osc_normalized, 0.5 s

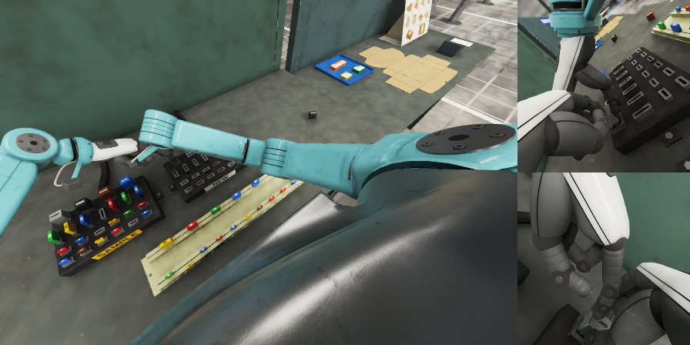R 574 -25 76, 5 0 -100, 100 1 5, 18, tips 15 29 125, 23 62 126, 6 62 126. L 571 53 87, 2 -14 -99, -18 97 -14, 0, tips 33 -78 95, 29 -110 121, 6 -40 64. Base. Camera 110 -42 529, 43 -33 -84, -61 -80 0

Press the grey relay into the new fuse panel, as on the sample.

[-0.003, 0.003, -0.002, 0.000, 0.000, 0.000, 0.92, 0.000, 0.000, 0.000, 0.000, 0.000, 0.000, 0.000, 0.000, 0.000, 0.008, -0.055, -0.031, 0.000, 0.000, 0.000, 1.00, 0.000, 0.000, 0.000, 0.000, 0.000, 0.000, 0.000, 0.000, 0.000, 0.000, 0.000, 0.000]
